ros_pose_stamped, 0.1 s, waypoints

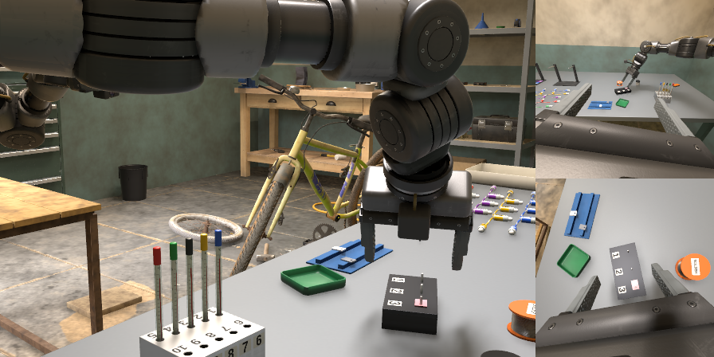R 728 -324 81, 30 46 -84, 83 -56 -1, 90. L 462 103 283, 54 -84 -7, -83 -52 -20, 110. Camera 346 -905 303, 32 93 -19, 95 -32 0
right_pose: {position: {x: 0.7285, y: -0.3244, z: 0.0813}, orientation: {x: -0.847, y: -0.448, z: -0.251, w: 0.137}}
right_gripper: {position: 0.0900}
left_pose: {position: {x: 0.4623, y: 0.1034, z: 0.2826}, orientation: {x: 0.605, y: -0.411, z: 0.629, w: 0.263}}
left_gripper: {position: 0.1100}

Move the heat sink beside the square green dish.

right_pose: {position: {x: 0.7322, y: -0.3260, z: 0.0721}, orientation: {x: -0.849, y: -0.447, z: -0.251, w: 0.132}}
left_pose: {position: {x: 0.4616, y: 0.1032, z: 0.2830}, orientation: {x: 0.605, y: -0.412, z: 0.629, w: 0.263}}
